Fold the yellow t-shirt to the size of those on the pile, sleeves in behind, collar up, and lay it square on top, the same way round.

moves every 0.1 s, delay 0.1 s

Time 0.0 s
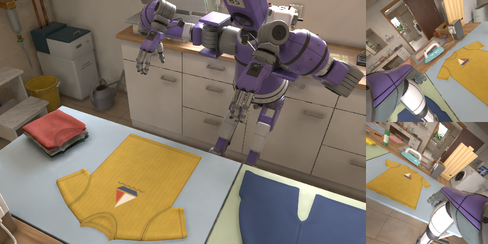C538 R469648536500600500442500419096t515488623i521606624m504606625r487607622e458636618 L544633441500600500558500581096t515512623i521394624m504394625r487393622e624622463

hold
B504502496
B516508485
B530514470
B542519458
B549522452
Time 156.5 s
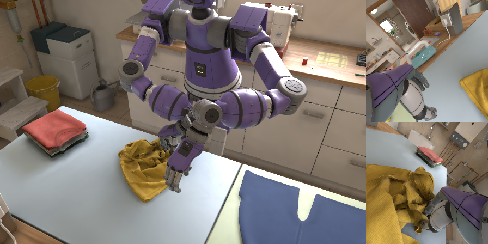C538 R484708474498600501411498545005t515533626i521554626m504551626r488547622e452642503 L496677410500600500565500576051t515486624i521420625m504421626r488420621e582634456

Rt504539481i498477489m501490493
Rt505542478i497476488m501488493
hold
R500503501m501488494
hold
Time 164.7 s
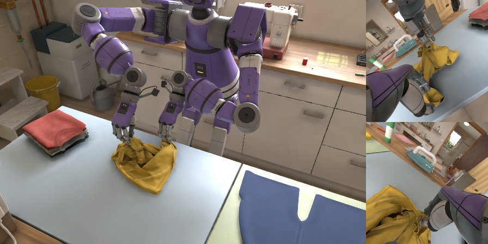C538 R449684464500600499456499410000t520537625i521554627m505549625r488547622e411600532 L483698488499600498544502590031t515476624i521430625m504430625r488429621e556665469

L500501500
L499503500499500501500
L498505500
L498506500498500501500
L498507501498500501500
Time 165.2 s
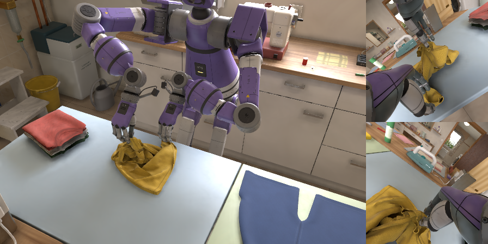C538 R449684464500600499456499410000t520537625i521554627m505549625r488547622e411600532 L483700488499600497544503590031t515476624i521430625m504430625r488429621e556665469

L498509501498500501500
L498510501
L499510500
L500510500
L500511500
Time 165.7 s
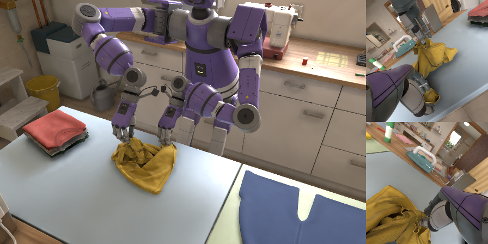C538 R449684464500600499456499410000t520537625i521554627m505549625r488547622e411600532 L482705488498600495544506590031t515476624i521430625m504430625r488429621e556667470

L500511500e502501500
L500509500
L500507499
hold
L501502500
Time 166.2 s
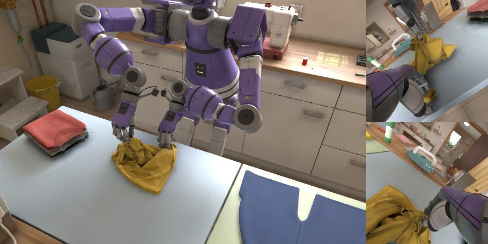C538 R449684464500600499456499410000t520537625i521554627m505549625r488547622e411600532 L482709488497600495544506590031t515476624i521430625m504430625r488429621e557668471

hold
Lt500501500
Lt500498500i500503500m500503500r500502500
Lt500496500i500505500m500505500r500505500
Li500506500m500505500
R500500500 Lt500496500i500506500m500505500r500505500
Lt500496500i500506500m500505500r500505500
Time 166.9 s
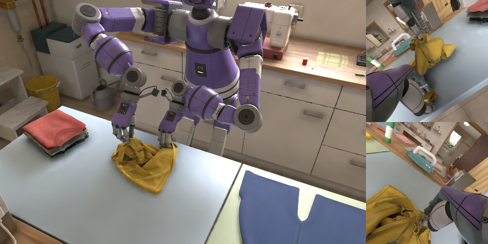C538 R449684464500600499456499410000t520537625i521554627m505549625r488547622e411600532 L482709488497600495544506590024t515474624i521435626m504435625r488434622e557668471

Lt500495500i500506500m500505500r500505500
Lt500495500i500506500m500505500r500505500
Lt500495500i500506500m500505500r500505500
Lt500494500i500506500m500505500r500505500
Lt500494500i500507500m500506500r500505500
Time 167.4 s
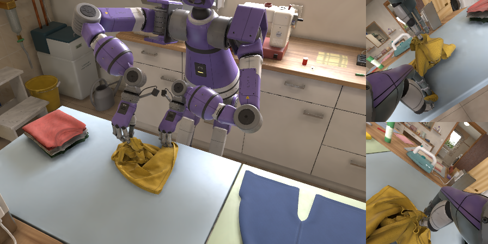C538 R449684464500600499456499410000t520537625i521554627m505549625r488547622e411600532 L482709488497600495544506590012t515470625i521444626m504442626r488441622e557668471

Lt500494500i500507499m500506500r500505500
Lt500493499i500507498m500506499r500505500
Lt500492499m500506499r500505500
Lt500492499m500506500r500505500
Lt501489497i499505498m500502499r500505500
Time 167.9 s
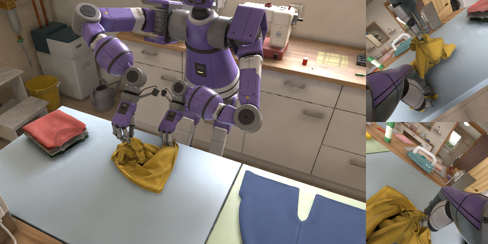C538 R449684464500600499456499410000t520537625i521554627m505549625r488547622e411600532 L482709488497600495544506590002t515466626i521450625m504449626r488449622e557668471

Lt502474490i498514494m501507496
L500503500t504461481i497523489m501510493
Lt505459478i499525487m501512493
hold
hold
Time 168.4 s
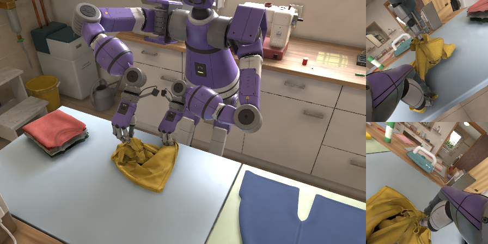C538 R449684464500600499456499410000t520537625i521554627m505549625r488547622e411600532 L482709488497600495544506590000t515465625i521450625m503451625r488453622e557668471

hold
Lm503511494
hold
hold
L500502499
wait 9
L501497499500501500500
L501492499500502500500
L501487498500503500500
L501484499500505500500
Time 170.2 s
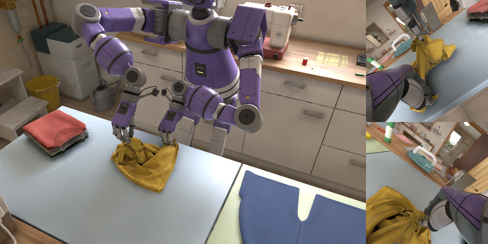C538 R449684464500600499456499410000t520537625i521554627m505549625r488547622e411600532 L482707487497600495545506589000t515464625i521450626m502452625r488453622e558667470

L502482498500506500500t506461479
L502481497501507500500e505486489
L504481495501509499500
L505481493501511499500
L508481489501512499500
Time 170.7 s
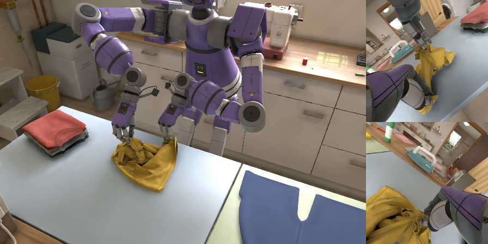C538 R449684464500600499456499410000t520537625i521554627m505549625r488547622e411600532 L483698486497600496555505583000t514463625i521450626m502452625r488453622e560661466

L510482486501514499500
L512483484501515499500
L513484483502515499500
L513485483502515499500
L513486483501515499500
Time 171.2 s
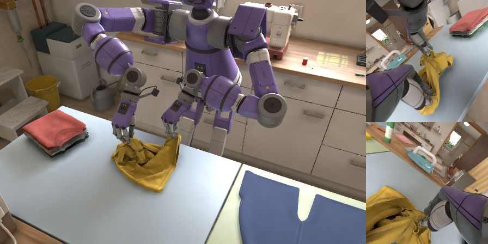C538 R449684464500600499456499410000t520537625i521554627m505549625r488547622e411600532 L489689479499600498574502567000t514462624i521450626m502452625r488453622e574650460

L512489484501514499500
L510491486501512499500e524478500
L506495491501507499500
hold
Lt506462480
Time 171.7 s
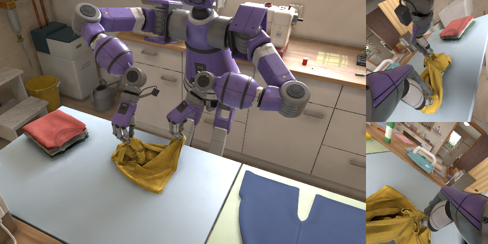C538 R449684464500600499456499410000t520537625i521554627m505549625r488547622e411600532 L494683471500600500587500549000t514462624i521449626m502452625r488453622e588639459

hold
Li497525487
L500500500
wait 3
R500491498 L503492495500502501500
R499481497 L505483489500505501500
R498472495499500500500e501481507 L507477484499507501500
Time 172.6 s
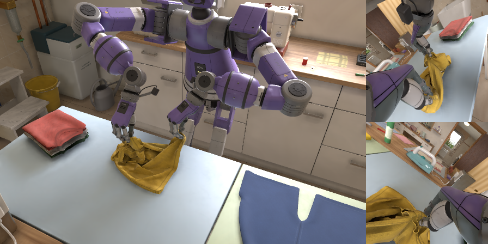C538 R449682464500600499456499410000t520537625i521554627m505549625r488547622e411599532 L495681470500600500588500547000t514461624i522449626m502452625r488453622e589638460

R497469494498500501500 L507475482499507501500
R497466492498500501500 L506471479500508501500
R496464492498500501500 L505469476500508501500
R495462491497500501500 L504467475499508502500
R495461490497500502500 L502466475499508502500
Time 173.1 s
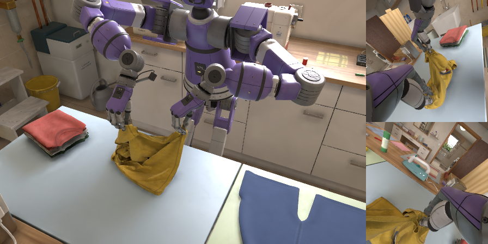C538 R447664460498600496456495410000t520537625i521554627m505549625r488547622e411590536 L498667459498600499594503534000t514461624i522449626m502452625r488453622e596628460

R494462489497500502500e505480508 L500466474500508502500
R494462488496499502500 L498466474500508502500
R493462487495499502500 L496466474499508503500
R493464487495499502500 L494466474499508503500e491487495
R492467487495498502500 L493468473499507503500
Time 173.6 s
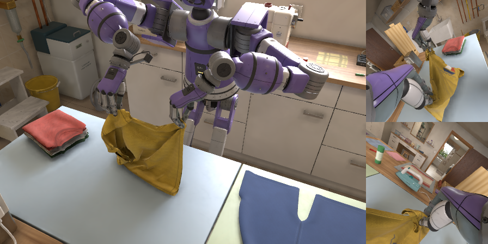C538 R443644453495599488457487411000t520537625i521554627m505549625r488547622e413581541 L497648445493600499598507520000t514461624i522449626m502452625r488453622e596621459

R492468487495498503500 L492470473499506503500
R492472488495498503500 L491474475499505503500
R493474489494498502500 L491475478499504502500
R493477489494498502500 L491477480500504502500
R494482491496499502500 L492482484500503502500
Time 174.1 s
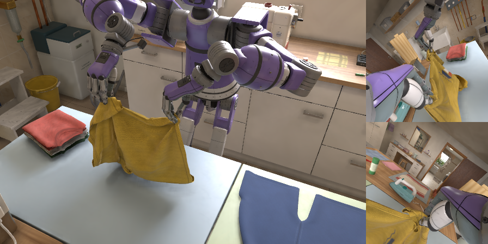C538 R439628447491597479461477411000t520538625i521554627m505549625r488547622e414577543 L492633432488599499599512509000t514461624i522449626m502452625r488453622e587616456

R496490494498499501500 L495490490
L499496496499501501500
L500500500
hold
hold
